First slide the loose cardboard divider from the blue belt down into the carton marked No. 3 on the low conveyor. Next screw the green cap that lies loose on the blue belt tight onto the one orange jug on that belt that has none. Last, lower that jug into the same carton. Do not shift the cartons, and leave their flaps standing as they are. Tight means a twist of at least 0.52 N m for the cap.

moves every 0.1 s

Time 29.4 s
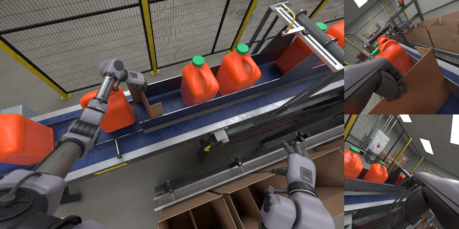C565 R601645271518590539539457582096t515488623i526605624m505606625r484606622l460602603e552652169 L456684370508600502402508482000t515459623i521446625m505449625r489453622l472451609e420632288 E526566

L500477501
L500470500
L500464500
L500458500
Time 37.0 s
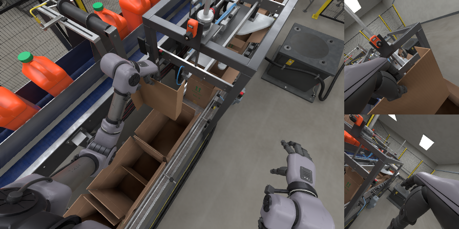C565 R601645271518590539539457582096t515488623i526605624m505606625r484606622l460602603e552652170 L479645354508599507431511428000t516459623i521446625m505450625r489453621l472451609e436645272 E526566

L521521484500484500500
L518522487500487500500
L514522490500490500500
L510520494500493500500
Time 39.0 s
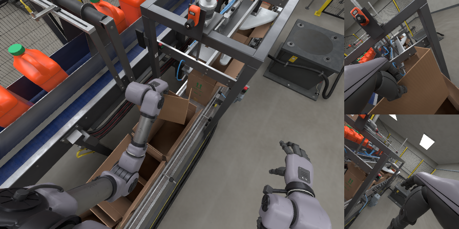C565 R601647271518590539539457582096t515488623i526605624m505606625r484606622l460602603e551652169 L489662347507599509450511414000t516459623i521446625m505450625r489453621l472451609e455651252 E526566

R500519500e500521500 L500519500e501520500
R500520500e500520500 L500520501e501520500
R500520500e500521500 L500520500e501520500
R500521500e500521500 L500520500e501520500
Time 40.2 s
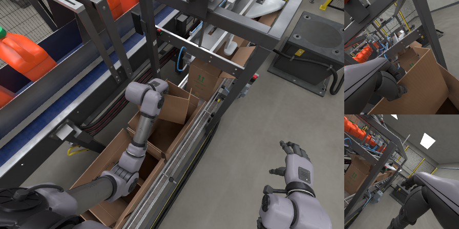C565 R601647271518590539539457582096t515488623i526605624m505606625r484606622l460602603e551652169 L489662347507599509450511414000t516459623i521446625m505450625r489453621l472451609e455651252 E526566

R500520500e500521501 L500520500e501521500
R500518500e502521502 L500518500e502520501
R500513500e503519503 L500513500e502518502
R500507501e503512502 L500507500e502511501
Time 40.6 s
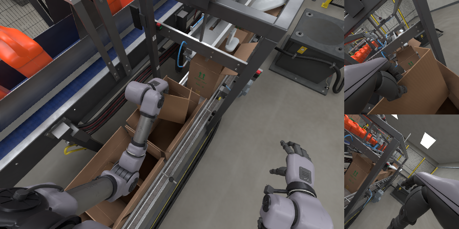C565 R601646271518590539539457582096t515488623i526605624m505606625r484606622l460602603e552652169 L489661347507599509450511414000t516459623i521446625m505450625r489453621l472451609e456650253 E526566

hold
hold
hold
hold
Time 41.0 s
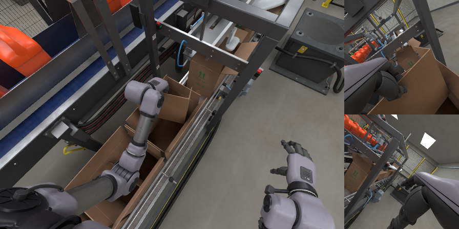C565 R601645271518590539539457582096t515488623i526605624m505606625r484606622l460602603e552652170 L489660347507599509450511414000t516459623i521446625m505450625r489453621l472451609e456650253 E526566

hold
L499504500
L499509500t503467482i498524487
L499515500500499501500
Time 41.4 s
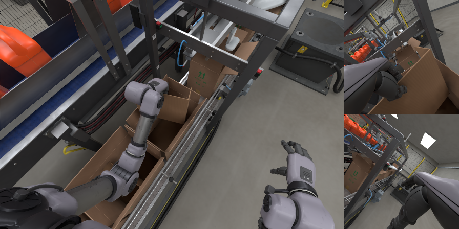C565 R601645271518590539539457582096t515488623i526605624m505606625r484606622l460602603e552652170 L489662347507599509450511414000t516459623i521446625m505450625r489453621l472451609e455651252 E526566

L500521500
L500529500
L499536499
L499540499
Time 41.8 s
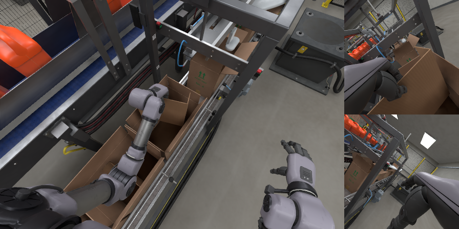C565 R601645271518590539539457582096t515488623i526605624m505606625r484606622l460602603e552652170 L488674347506599509451511414000t515459623i521446625m505450625r489453621l472451609e453652248 E526566

L499541500
L500541500
R500500500 L500543500
L500543500
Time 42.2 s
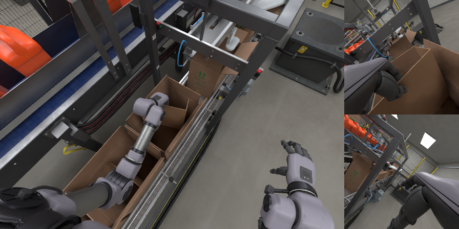C565 R601645271518590539539457582096t515488623i526605624m505606625r484606622l460602603e552652170 L488693347506599509451511414000t515459623i521446625m505450625r489453621l472451609e450653246 E526566

L500544500
L500541500501501500500
L500539500501503500500
L500537500500505500500
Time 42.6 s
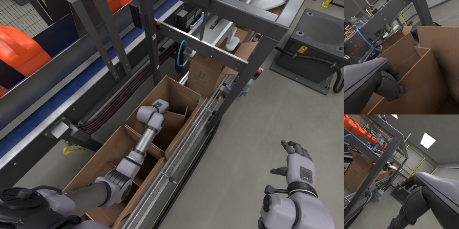C565 R601645271518590539539457582096t515488623i526605624m505606625r484606622l460602603e552652170 L488711347506599509449511415000t515459623i521446625m505450625r489453621l472451609e449653247 E526566

L500534500500507500500
L499530500501508500500
L499528500501510500500
L500527501500511500500
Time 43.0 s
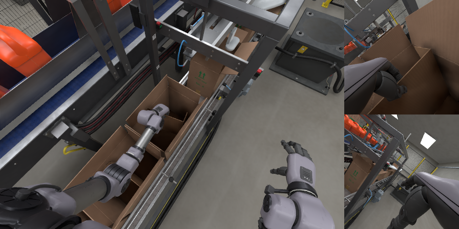C565 R601645271518590539539457582096t515488623i526605624m505606625r484606622l460602603e552652170 L488725347507599508439511422000t515459623i521446625m505450625r489453621l472451609e448652253 E526566

L500527501500511500500
L500526501500511500500
L500524500500509500500
L500520501500506500500
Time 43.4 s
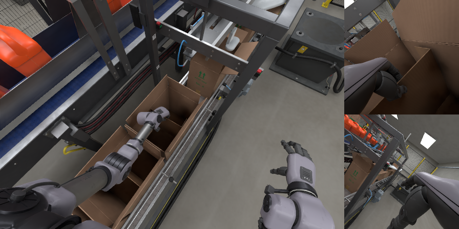C565 R601645271518590539539457582096t515488623i526605624m505606625r484606622l460602603e552652170 L488737347508599507427511432000t515459623i521446625m505450625r489453621l472451609e448649263 E526566

L500518500500505500500
L500514500
L500510500
L500507500
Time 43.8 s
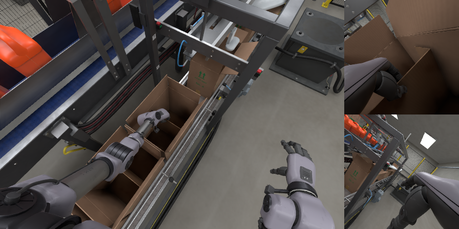C565 R601645271518590539539457582096t515488623i526605624m505606625r484606622l460602603e552652170 L489744347509599507424511436000t515459623i521446625m505450625r489453621l472451609e451645271 E526566

L499504500
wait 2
Lt502474488i498518491m500508496r500504498
Lt501491497i500506498m500503499r500501499
Lt500501500i500499500m500499500r500499500
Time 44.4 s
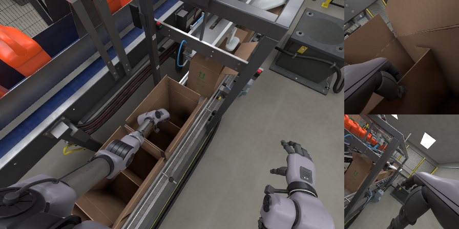C565 R601646271518590539539457582096t515488623i526605624m505606625r484606622l460602603e552652169 L489744348509599507424511436000t516460624i521446625m505449625r489453621l472451609e451644273 E526566

Ll500499500
L499503498t499500500i500499500r500499500l500498500
Lt499500500m500499500r500499500
L500500500t500502500i500498500m500497500r500497500l499496500
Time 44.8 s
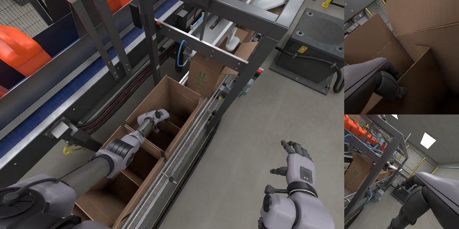C565 R601645271518590539539457582096t515488623i526605624m505606625r484606622l460602603e552652169 L488745347509599507424511436001t515462624i521444625m505448625r489451622l471450609e451643273 E526566

Lt500507500i501493500m500490500r499492500l498492500
Lt500512500i501489499m500488500r499486501l497488501
Lt500512500i501489500m500487500r499484501l497488500
Lt500511500i501489500m500489500r499484500l497486500
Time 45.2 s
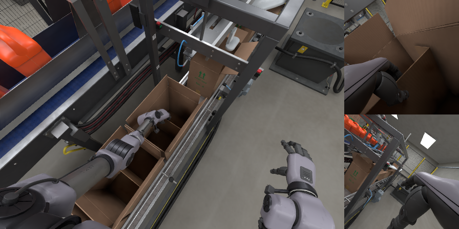C565 R601645271518590539539457582096t515488623i526605624m505606625r484606622l460602603e552652170 L488745347509599507424511436023t515472624i522433625m505435625r488438622l469438610e451643273 E526566

Lt500510500i501490500m500489500r499491499l498490500
Lt500509500i501491500m500491500r499489499l498489500
Li500496500m500494500l498492500
hold
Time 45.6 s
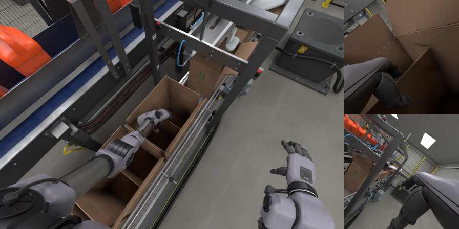C565 R601645271518590539539457582096t515488623i526605624m505606625r484606622l460602603e552652169 L488745347509599507424511436045t515483624i523422625m505423625r487423621l466424610e451643273 E526566

hold
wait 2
L500499500
L500497500
L500494500
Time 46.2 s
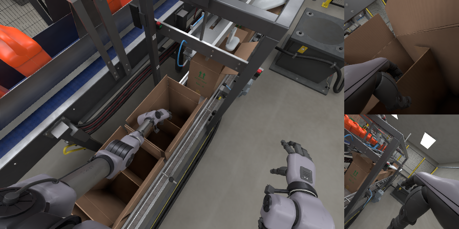C565 R601645271518590539539457582096t515488623i526605624m505606625r484606622l460602603e552652169 L488744347509599507424511436046t515484624i523423625m505422625r486422621l465422610e451644272 E526566

L500489500
L500483500
L500477499
L500471500
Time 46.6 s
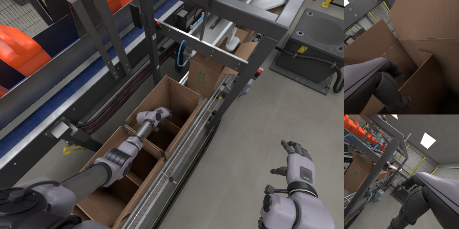C565 R601645271518590539539457582096t515488623i526605624m505606625r484606622l460602603e552652169 L488737347509599507424511436046t515484624i523423625m505422625r486422621l465422610e448648264 E526566

L500466500
L500460500
L500456500
L500453500
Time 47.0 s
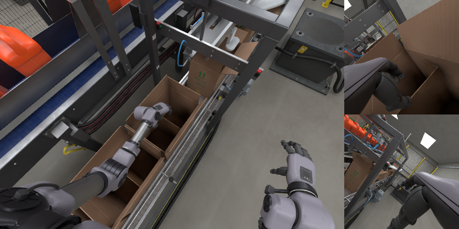C565 R601645271518590539539457582096t515488623i526605624m505606625r484606622l460602603e552652169 L488719347508599507424511436046t515484624i523423625m505422625r486422621l465422610e444652255 E526566

L500451501
L500449501
L500449500
L499449500
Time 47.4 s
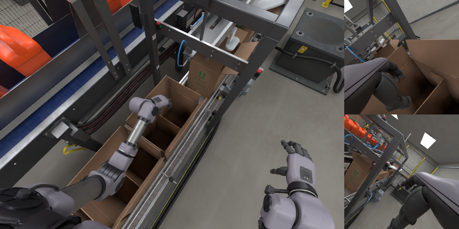C565 R601645271518590539539457582096t515488623i526605624m505606625r484606622l460602603e552652169 L488697347508599507424511435046t515484624i523423625m505422625r486422621l465422610e442652252 E526566

L497451499500498499500
L493452497502496498500
L487455494504494496500
L482458491505491495500
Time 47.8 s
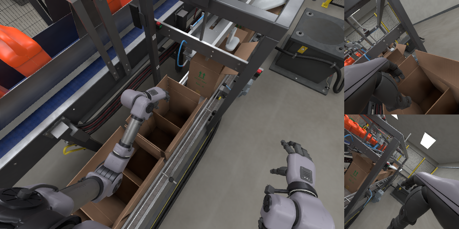C565 R601645271518590539539457582096t515488623i526605624m505606625r484606622l460602603e552652169 L485676346511599512429516431046t515484624i523423625m505422625r486422621l465422610e438653251 E526566

L477461489507489495500
L475462488508487494500
L473463487508486493500
L474465487508487494500
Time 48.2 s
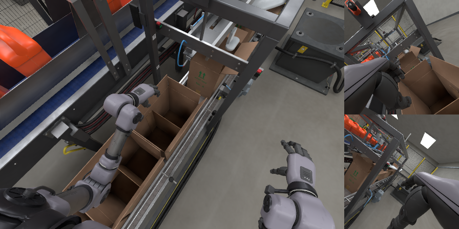C565 R601645271518590539539457582096t515488623i526605624m505606625r484606622l460602603e552652169 L474659341516595525445530422046t515484624i523423625m505422625r486422621l465422610e428654242 E526566

L478468489508488495500
L482473491507490495500
L487482494504493497500
L491489496502496498500
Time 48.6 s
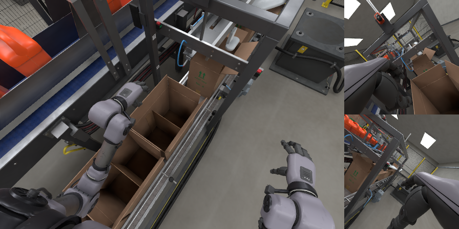C565 R601645271518590539539457582096t515488623i526605624m505606625r484606622l460602603e552652169 L466647337518591537460541418046t515484624i523423625m505422625r486422621l465422610e420653235 E526566

L496494498501498499500
hold
hold
hold
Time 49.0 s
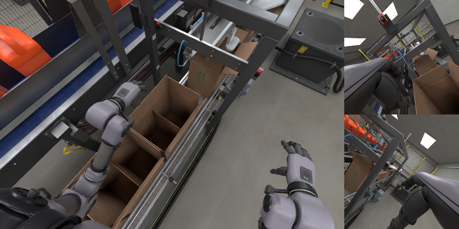C565 R601645271518590539539457582096t515488623i526605624m505606625r484606622l460602603e552652169 L465645337518591538461542418046t515484624i523423625m505422625r486422621l465422610e419653234 E526566

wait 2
R500499500 L500499500
R500495500e500495499 L500495500e501495499
R500490500e500489499 L500490500e501489499
R500484500e500483499 L500484500e500484498
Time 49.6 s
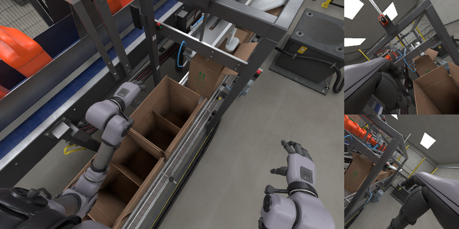C565 R601645271518590539539457582096t515488623i526605624m505606625r484606622l460602603e552652169 L465645337518591538461542418046t515484624i523423625m505422625r486422621l465422610e419653235 E526566

R500480500e500480500 L500480500e500481499
R500476500e502479501 L500476500e500479501
R500474500e503480502 L500474500e500480503
R500476500e502480501 L500476500e500480502
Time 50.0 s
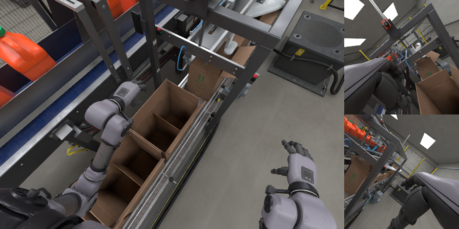C565 R601644271518590539539457582096t515488623i526605624m505606625r484606622l460602603e553652170 L465644336518591538461542418046t515484624i523423625m505422625r486422621l465422610e419653235 E526566

R500479500e501480500 L500479500e500480500
R500482500e500480500 L500482500e500480498
R500481500e500480500 L500481500e500480498
R500480500e500480500 L500480500e500480499
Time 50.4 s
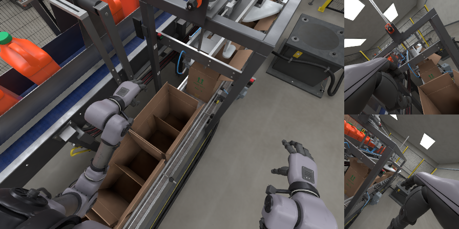C565 R601644271518590539539457582096t515488623i526605624m505606625r484606622l460602603e553652170 L465644336518591538461542418046t515484624i523423625m505422625r486422621l465422610e419653235 E526566

R500478500e501480500 L500479500e500480500
R500479500e500479500 L500480500e500479499
R500480500e500479500 L500480500e500479499
R500480500e500479500 L500479500e500479500
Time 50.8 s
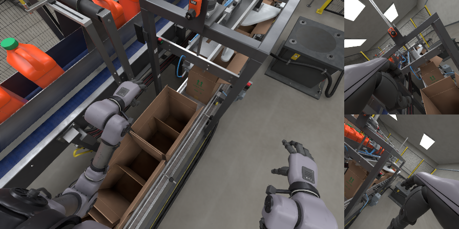C565 R601644271518590539539457582096t515488623i526605624m505606625r484606622l460602603e553652170 L465644336518591538461542418046t515484624i523423625m505422625r486422621l465422610e419653235 E526566

R500479500e500479500 L500479501e500479500
R500480500e500479500 L500480500e500479499
R500479500e500479500 L500479500e500479499
R500480500e500479500 L500479500e500479499
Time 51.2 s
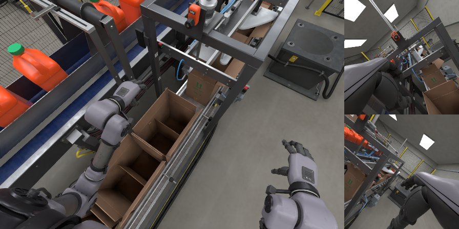C565 R601644271518590539539457582096t515488623i526605624m505606625r484606622l460602603e553652170 L465644336518591538461542418046t515484624i523423625m505422625r486422621l465422610e419653236 E526566

R500479500e500479500 L500479500e500479499
R500479500e500479500 L500479500e500479499
R500480500e500479500 L500480500e500479499
R500484500e498480498 L500484500e500480497
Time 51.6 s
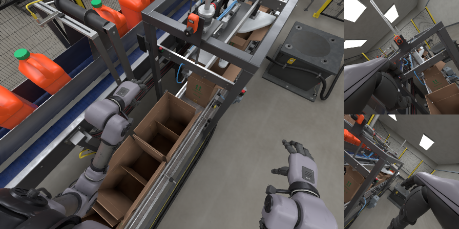C565 R601644271518590539539457582096t515488623i526605624m505606625r484606622l460602603e553652170 L465644337518591538461542418046t515484624i523423625m505422625r486422621l465422610e419653235 E526566

R500488500e497482498 L500488500e500482495
R500494500 L500493500
R500498500
hold
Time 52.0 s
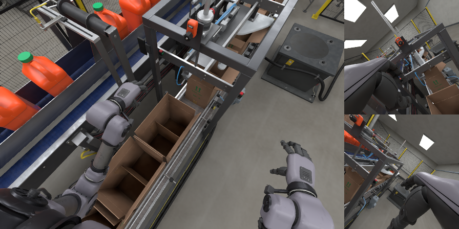C565 R601646271518590539539457582096t515488623i526605624m505606625r484606622l460602603e552652169 L465646336518591538461542418046t515484624i523423625m505422625r486422621l465422610e419653234 E526566

hold
hold
L500500500
B499501501
B499504502
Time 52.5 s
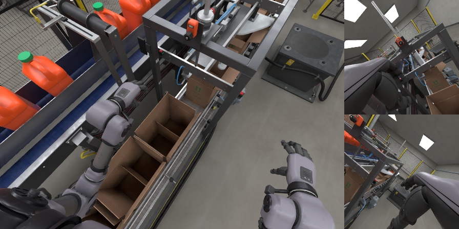C565 R601645271518590539539457582096t515488623i526605624m505606625r484606622l460602603e552652169 L465645336518591538461542418046t515484624i523423625m505422625r486422621l465422610e419653235 E526566

B498508504
B497512506
B496515508
B495519510
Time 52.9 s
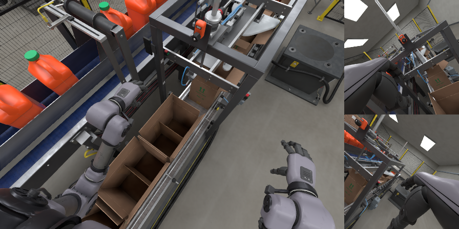C565 R601645271518590539539457582096t515488623i526605624m505606625r484606622l460602603e553652169 L465645336518591538461542418046t515484624i523423625m505422625r486422621l465422610e420653235 E526566

B494523512
B492527514
B491531515
B490535517
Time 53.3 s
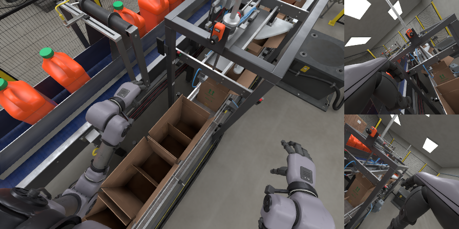C565 R601645271518590539539457582096t515488623i526605624m505606625r484606622l460602603e554652169 L465645336518591538461542418046t515484624i523423625m505422625r486422621l465422610e421653235 E526566

B490538519
B489541522
B488543523
B486546524
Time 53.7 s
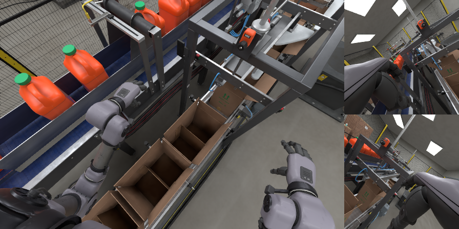C565 R601645271518590539539457582096t515488623i526605624m505606625r484606622l460602603e554652168 L466645336518591538461542418046t515484624i523423625m505422625r486422621l465422610e422653235 E526566

B485550526
B485553528
B484555529
B483558530
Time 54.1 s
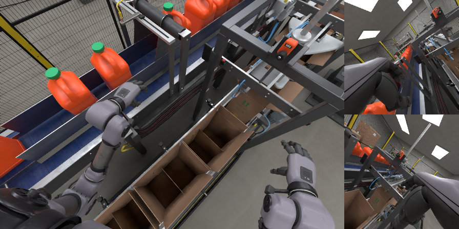C565 R601645271518590539539457582096t515488623i526605624m505606625r484606622l460602603e555652168 L465645337518591538461542418046t515484624i523423625m505422625r486422621l465422610e423653235 E526566

B482561531
B482563532
B481564533
B481565534
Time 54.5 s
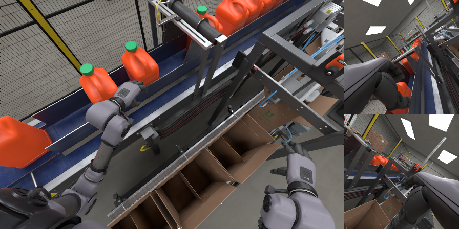C565 R601645271518590539539457582096t515488623i526605624m505606625r484606622l460602603e555652168 L465645337518591538461542418046t515484624i523423625m505422625r486422621l465422610e423653235 E526566

B480567535
B479570536
B479571537
B479570537
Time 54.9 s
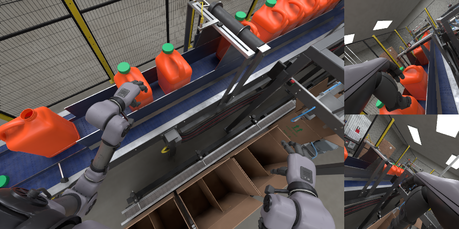C565 R601645271518590539539457582096t515488623i526605624m505606625r484606622l460602603e555652168 L465645337518591538461542418046t515484624i523423625m505422625r486422621l465422610e423653235 E526566

B479570537
B478572538
B478572537
B478574538
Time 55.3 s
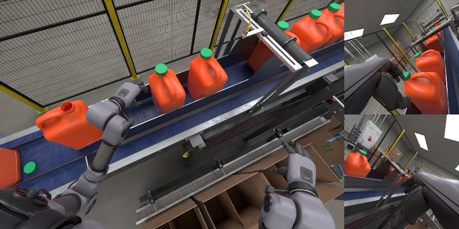C565 R601645271518590539539457582096t515488623i526605624m505606625r484606622l460602603e556652168 L465645337518591538461542418046t515484624i523423625m505422625r486422621l465422610e424653235 E526566

B479571537
B479571537
B479571537
B478572537
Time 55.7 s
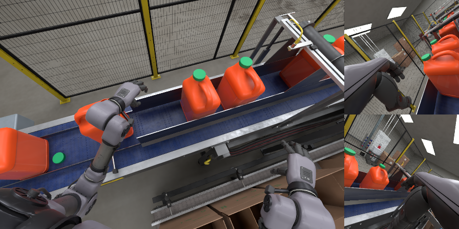C565 R601645271518590539539457582096t515488623i526605624m505606625r484606622l460602603e556652168 L465645337518591538461542418046t515484624i523423625m505422625r486422621l465422610e424653235 E526566

B479570537
B480567535
B480566535
B481565534
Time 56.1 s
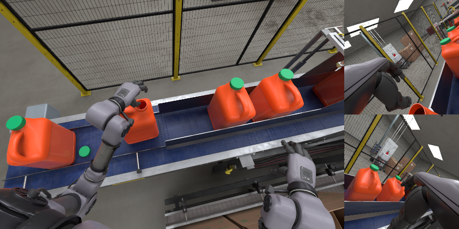C565 R601645271518590539539457582096t515488623i526605624m505606625r484606622l460602603e555652168 L465645337518591538461542418046t515484624i523423625m505422625r486422621l465422610e423653235 E526566

B482563533
B482561531
B482559530
B483557530
